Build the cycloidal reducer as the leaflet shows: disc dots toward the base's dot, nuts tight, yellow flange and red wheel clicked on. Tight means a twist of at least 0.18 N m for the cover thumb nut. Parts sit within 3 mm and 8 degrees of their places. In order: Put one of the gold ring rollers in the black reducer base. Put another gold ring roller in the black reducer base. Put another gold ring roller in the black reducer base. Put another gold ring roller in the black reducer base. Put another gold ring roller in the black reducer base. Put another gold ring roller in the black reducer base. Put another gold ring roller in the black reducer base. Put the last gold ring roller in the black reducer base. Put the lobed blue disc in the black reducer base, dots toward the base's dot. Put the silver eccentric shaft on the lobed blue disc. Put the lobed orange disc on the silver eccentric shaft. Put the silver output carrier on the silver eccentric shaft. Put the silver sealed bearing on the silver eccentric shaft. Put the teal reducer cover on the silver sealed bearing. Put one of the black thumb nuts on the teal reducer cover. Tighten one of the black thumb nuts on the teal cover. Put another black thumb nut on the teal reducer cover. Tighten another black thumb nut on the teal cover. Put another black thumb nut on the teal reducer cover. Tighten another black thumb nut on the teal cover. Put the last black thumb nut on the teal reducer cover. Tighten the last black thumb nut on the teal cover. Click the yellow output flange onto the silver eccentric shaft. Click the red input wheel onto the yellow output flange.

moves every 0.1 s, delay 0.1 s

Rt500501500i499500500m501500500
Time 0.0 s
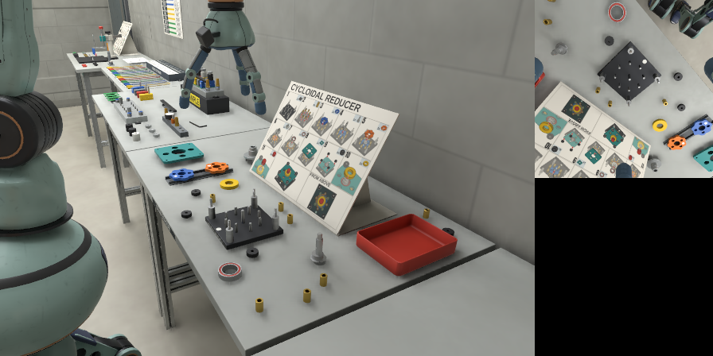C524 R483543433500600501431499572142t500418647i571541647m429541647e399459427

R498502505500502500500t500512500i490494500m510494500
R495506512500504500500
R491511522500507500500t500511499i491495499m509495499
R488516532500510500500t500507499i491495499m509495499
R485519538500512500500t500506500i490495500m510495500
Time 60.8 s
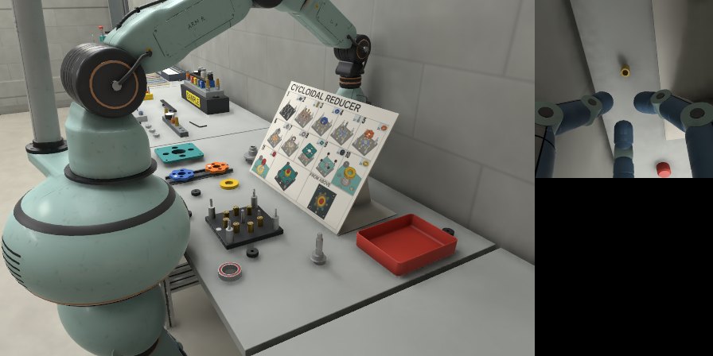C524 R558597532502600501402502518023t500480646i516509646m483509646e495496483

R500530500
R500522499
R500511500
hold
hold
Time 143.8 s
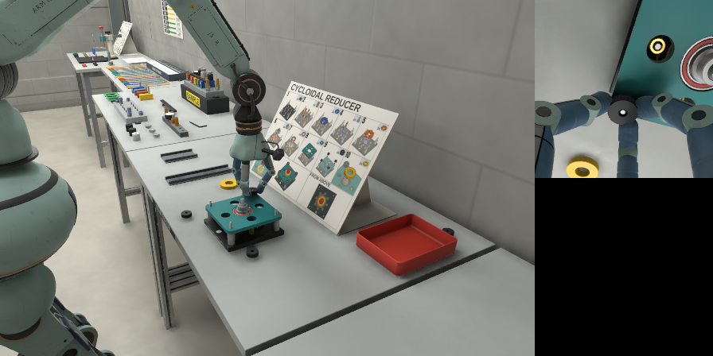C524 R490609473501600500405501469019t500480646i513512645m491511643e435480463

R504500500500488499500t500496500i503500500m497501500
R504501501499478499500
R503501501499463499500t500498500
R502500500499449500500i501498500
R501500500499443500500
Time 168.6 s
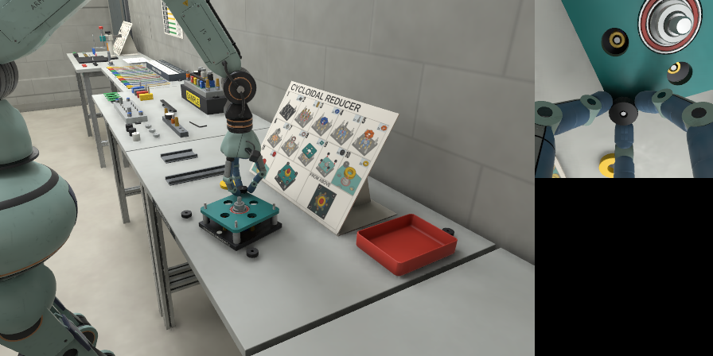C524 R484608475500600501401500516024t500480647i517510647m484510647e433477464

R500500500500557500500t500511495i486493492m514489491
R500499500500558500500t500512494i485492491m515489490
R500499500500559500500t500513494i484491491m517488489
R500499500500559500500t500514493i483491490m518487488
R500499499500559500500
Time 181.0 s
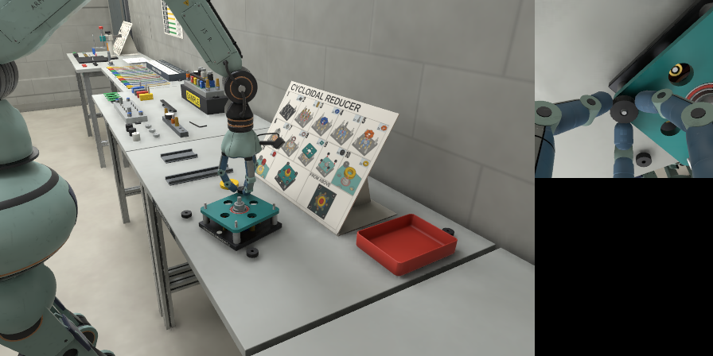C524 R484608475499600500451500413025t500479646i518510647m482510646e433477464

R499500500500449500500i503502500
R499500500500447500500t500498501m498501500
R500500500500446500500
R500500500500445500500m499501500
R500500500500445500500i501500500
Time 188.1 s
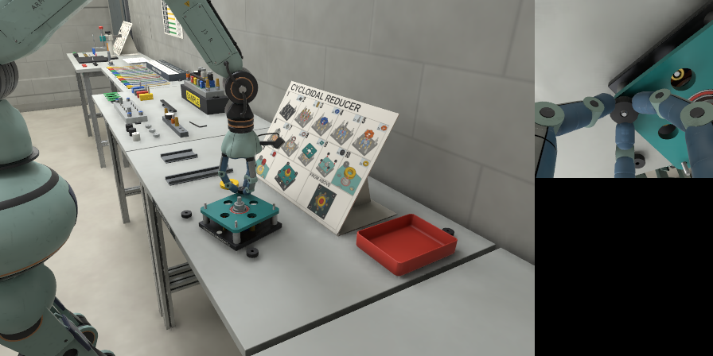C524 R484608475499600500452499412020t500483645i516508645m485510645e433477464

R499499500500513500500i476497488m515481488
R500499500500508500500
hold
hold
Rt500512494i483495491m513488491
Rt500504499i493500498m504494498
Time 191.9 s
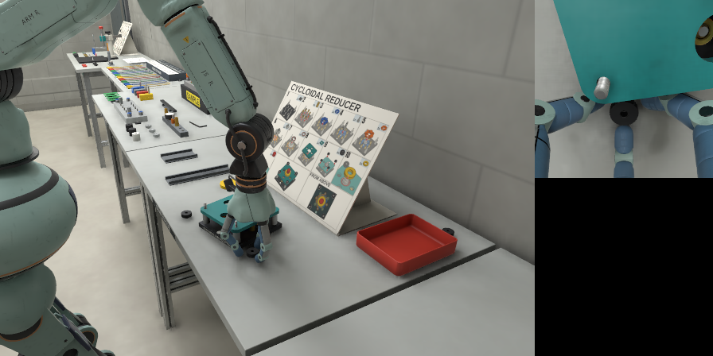C524 R492621427499600503600501508036t500474647i522513647m478513647e443489436

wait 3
Rt500506500i496497500m504497500
hold
Rt500506500i496497500m504497500
Rt500505500i495497500m504498500
Rt500505498i494497498m506497498
Rt500511495i487493494m513493494
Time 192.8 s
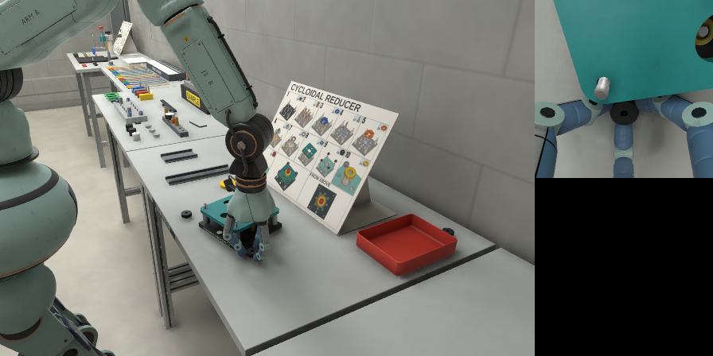C524 R492621427499600503600501508024t500481647i517510647m483510647e443489436

Rt500515492i482490489m518490489
Rt500512494i484491491m516491491
R500495500500499500500t500511495i485492492m515491492
R500486500500497500500t500512494i484491491m516490491
R499477501500487500500t500513494i483490491
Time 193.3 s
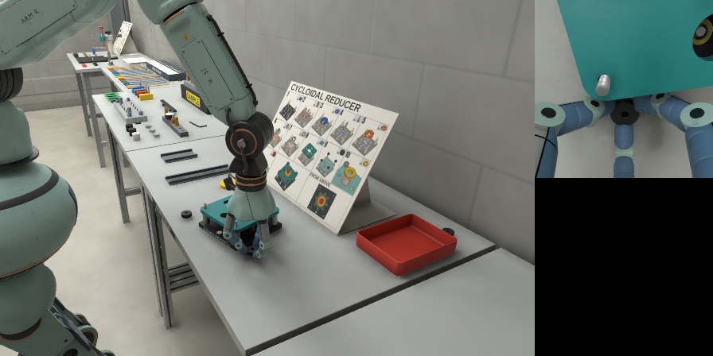C524 R492620427499600503600501509020t500483646i516509646m484509646e443488436

R497471503500473499500
R496470504500463499500i483490490
R495474505499456499500
R495480505499452499500
R495484505500452500500
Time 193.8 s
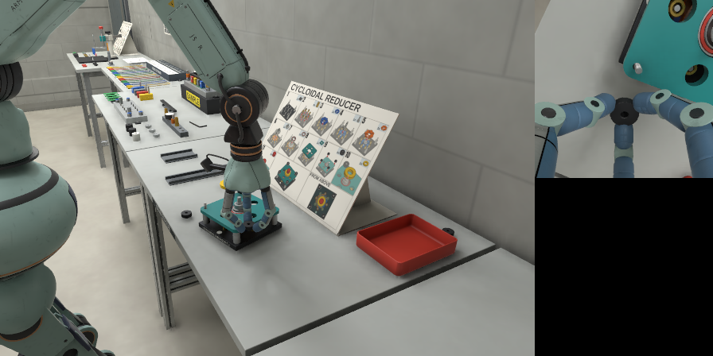C524 R490605429500600502575499566020t500483646i516509646m484509646e436477438

R495486505500452500500i484491491
R495488506499452500500
R495489506499452499500
R495491505500452500500
R495492504500452500500
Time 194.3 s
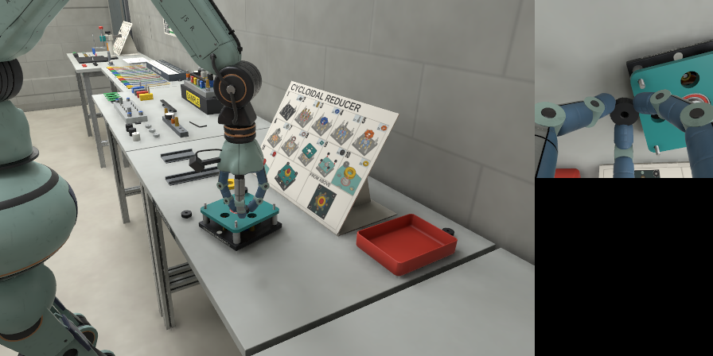C524 R487598432500600501493499600020t500483646i516509646m484509646e431471440

R495494505499452500500
R495498505499454500500
R495504505500458500500
R497509504500468500500
R498514502500480500500
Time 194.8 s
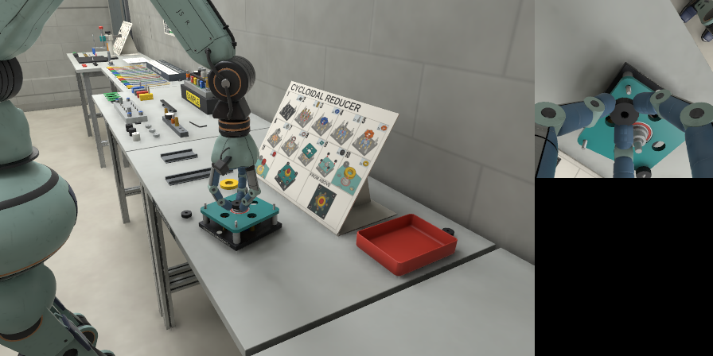C524 R484597434500600500425500566020t500483646i516509646m484509646e429469442

R499513501500490500500
R499506500500496500500
R499501500
hold
hold
hold
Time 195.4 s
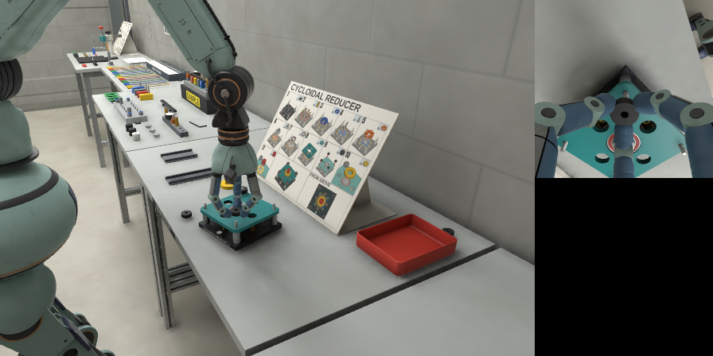C524 R484601434500600500413500550020t500483646i516509646m484509646e431471442

hold
R500501500
hold
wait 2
R500505500
R499510500499500501500
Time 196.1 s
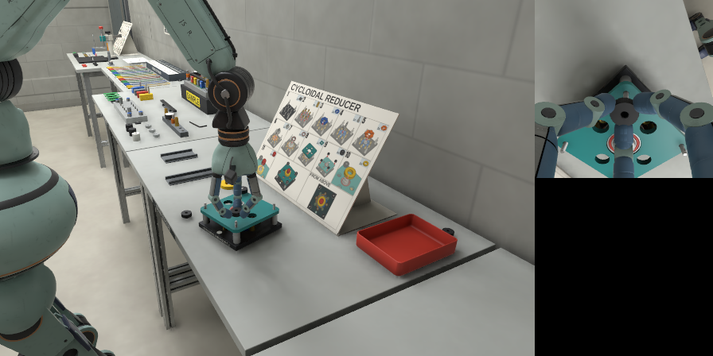C524 R484602434500600500413500550020t500483646i516509646m484509646e431471442

R500510500
R500508500
R500508500
R499508500
R499508500500505500500
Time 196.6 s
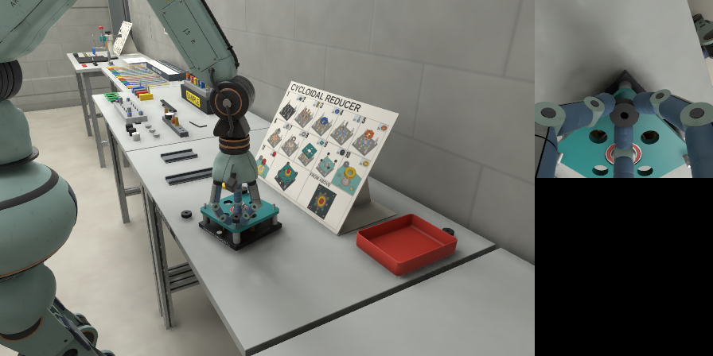C524 R484606434499600499413499550019t500483646i516509646m484509645e433474442

R499507500500512500500t500514493i482491490m517490490
R499507500499521500500t500515493i481491490
R499506500499531500500m516489491
R499506501500542500500
R500506501500550500500
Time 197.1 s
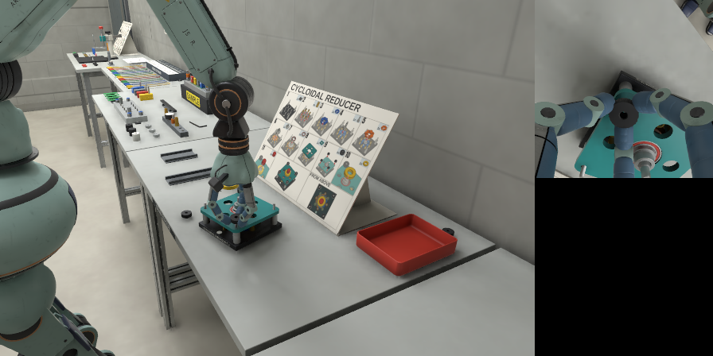C524 R484606434499600499438500579019t500482646i516508645m485508644e433474443

R500506500499555500500
R500506500499555500500
R501506500499556499500t500516492i479493489m514488492
R501506500499556499500
R501504500500555499500
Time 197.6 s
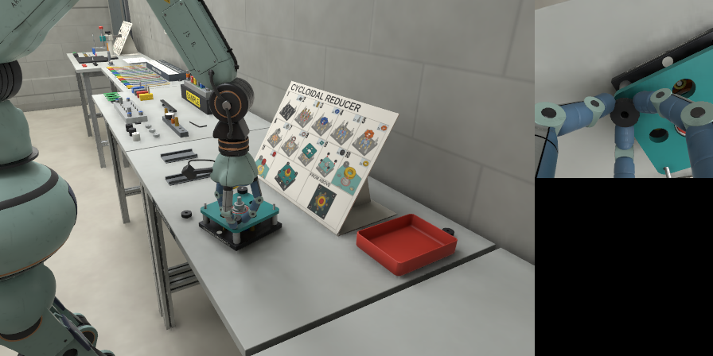C524 R483607435499600499535502594020t500483646i516509645m485509645e434475443

R501500499500555499500t500514493i481489489m517488490
R501500499499556499500
R501500499499555499500
R501500499499555499500
R501499498499555499500
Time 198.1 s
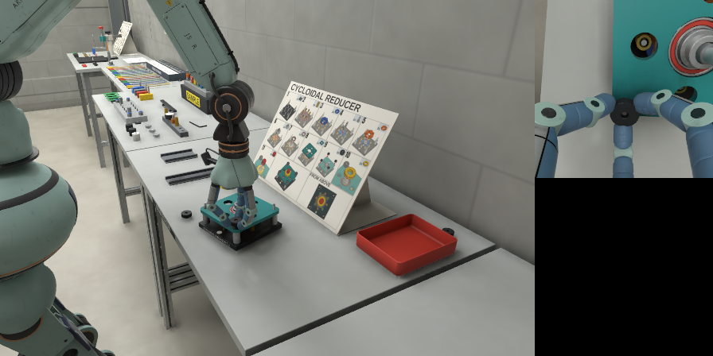C524 R483608435498600499598502518019t500483646i516509645m484508646e434475443

R501499499499556499500
R501499499499556499500i481491490m516490491
R501499498499555499500
R501500498499556499500
R501500498499556498500
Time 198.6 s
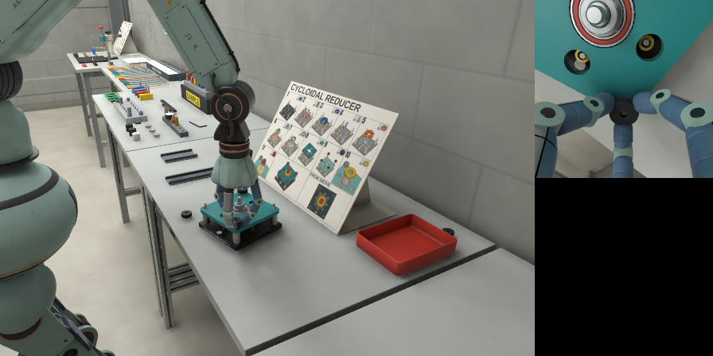C524 R483608435498600499565501424020t500482646i516508645m485508646e434475443

R501499498499555498500
R501499498499555499500t500515493i483492491
R501500498499555499500
R500500499499556499500
R500500499499555499500t500514493i485492492m517491490
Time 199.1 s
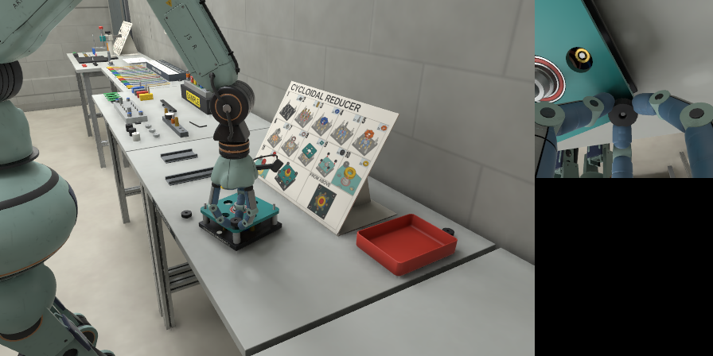C524 R483608435499600499468499405020t500482646i515509645m484507646e434475443

R501500498499555499500i486491492
R501500498499555499500t500513494m516491491
R500500499499555500500m517491490
R500500499499551500500t500514494i485491492m518490490
R501500499499532500500
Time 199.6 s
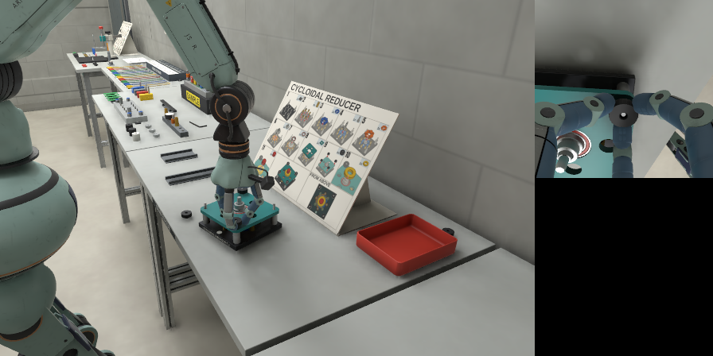C524 R483608435498600499402498478020t500482646i515509645m483508646e434475443

R500499499499512500500
hold
R500500498t500512494i486490492m516491490
R500500499500500500500t500509496i490493495m512493494
R500500499501499500500t500503499i497498498m504498498
R500499499501496499500t500499500i501501500m499500500
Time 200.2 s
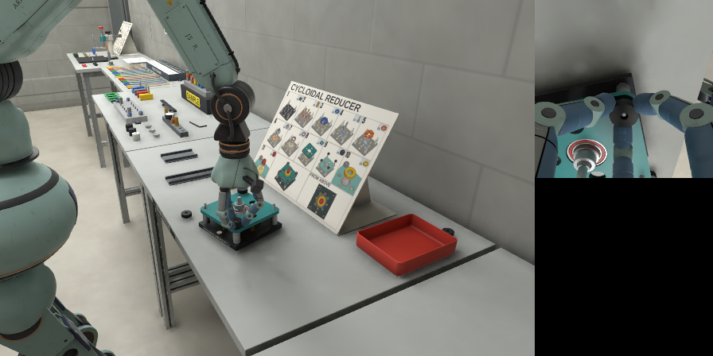C524 R483608435498600499400498497020t500483646i515509646m483508646e434475443

R500499500500488499500t500497500i503502500m498501500
R500500501500479500500t500495500i504502500m496502500
R500500501501463500500t500493500i506502500m496504500
R500499500501449500500t500495500m497503500
R500499500501443500500
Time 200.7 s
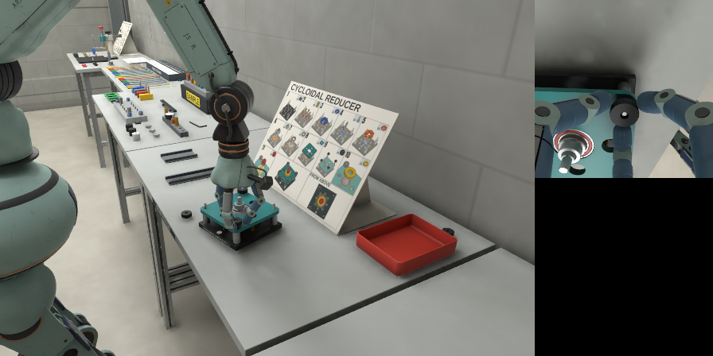C524 R484608435499600500407499464030t500477646i519512646m479511647e434475443

R499500500500442500500m500501500
R500500500500441500500
R500500500500441500500
R500500500500442500500
R500500500500441500500
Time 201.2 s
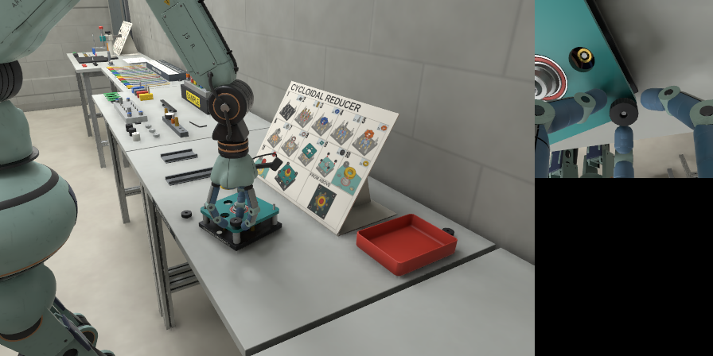C524 R483608435500600500490500401035t500475646i522513646m478513647e434475443

R500500500500441501500
R500500500500442501500
R500500500501442500500
R500500500501442500500
R500500500500441500500
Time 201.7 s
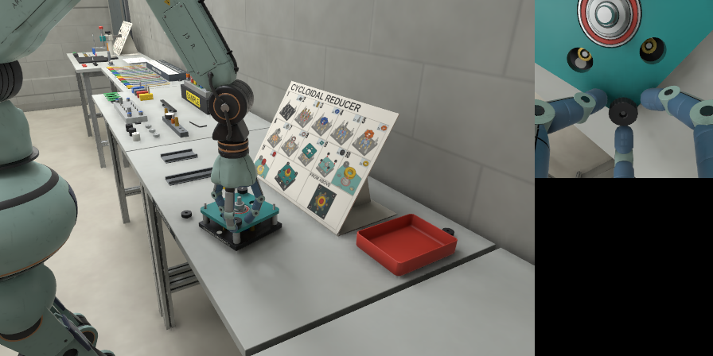C524 R483608435500600500584500446035t500475646i522513646m478513647e434475442

R500500500500441500500
R500500500500442500500
R500500500500442500500
R500500500500442500500
R500500500500441501500
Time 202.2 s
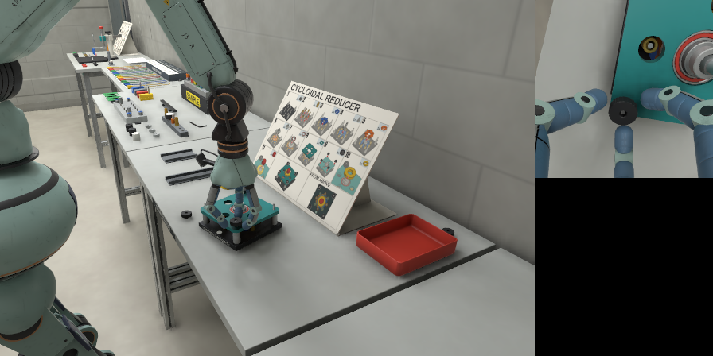C524 R483608435500600500586500552035t500475646i522513646m478513647e434475442

R500500500500441500500
R500501500500441500500
R500500500500441500500
R500500500500441500500
R500500500500442500500
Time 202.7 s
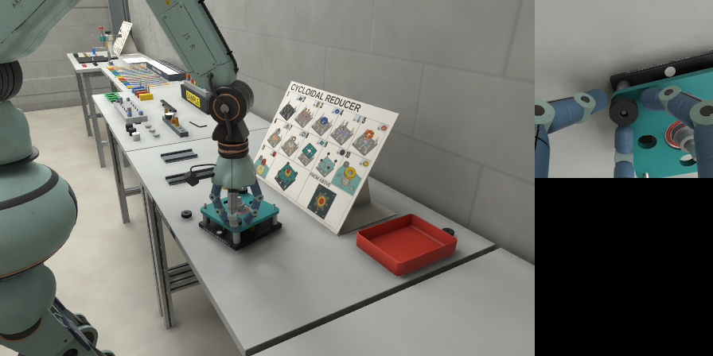C524 R483608435499600501491499600035t500475646i522513646m478513647e434475442

R500500500500443500500
R500500500500441500500
R500500500500445500500
R500500500500467500500
R500500500500489500500
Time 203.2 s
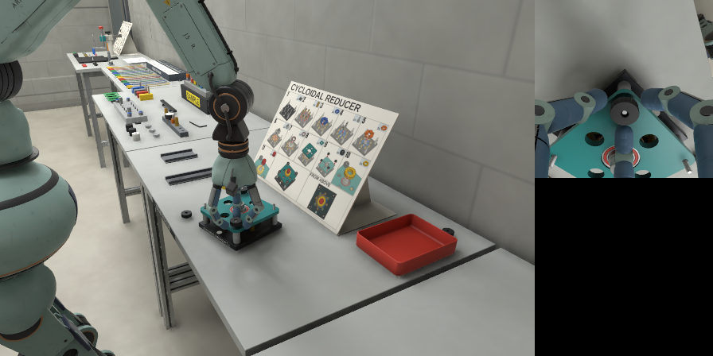C524 R483608435499600500408499539035t500475646i522513646m478513647e434475442

hold
hold
R499500500500502500500t500504500i497498500m504497500
R499500500500504500500
R500500499500512500500t500504501i497498501m505497500
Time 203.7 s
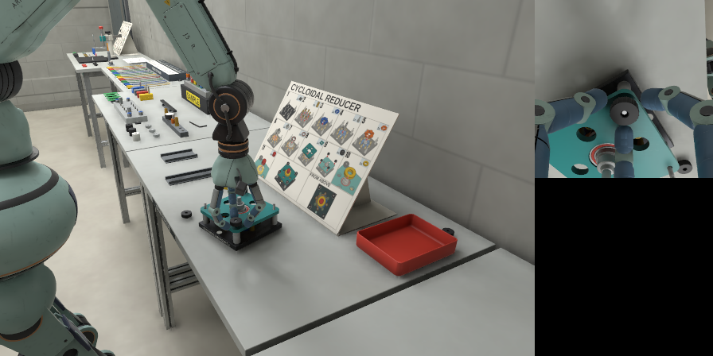C524 R483608435499600500405499530034t500475646i522512646m478513647e434475442

R500500499500521500500t500504501i496498501m505498500
R500500500500537500500t500504500i496498500
R500500500500552500500t500502499i498499499m503498499
R500500500500558500500t500507496i492495495m509493495
R500500500499559500500t500512494i486492492m515489491
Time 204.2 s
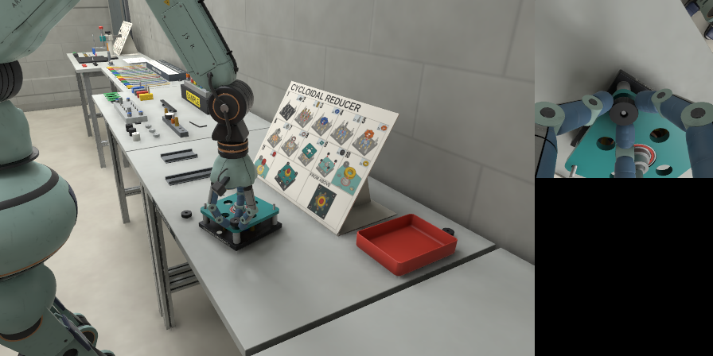C524 R483608435499600500435499576024t500480647i517510647m484511647e434475442

R500500500499558500500t500512494i485492492m515489491
R500500500500559500500t500514494i483491491m517488489
R500499500500558500500t500514493i483491490m517488488
R500499500500559500500
R499500500500560500500
